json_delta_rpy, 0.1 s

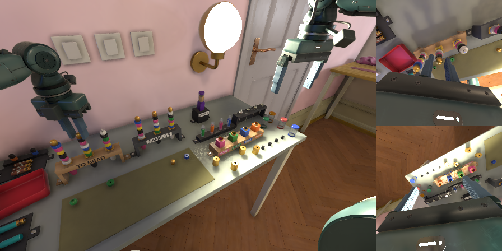R 439 -445 1032, 0 0 -100, 0 100 0, 110. L 548 176 917, 0 0 -100, -35 -94 0, 27. Base. Camera 113 -26 1208, 77 -24 -59, -30 -96 0

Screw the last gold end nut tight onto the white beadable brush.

{"left": {"rotation": {"roll": -0.2, "pitch": 0.1, "yaw": 11.2}}}
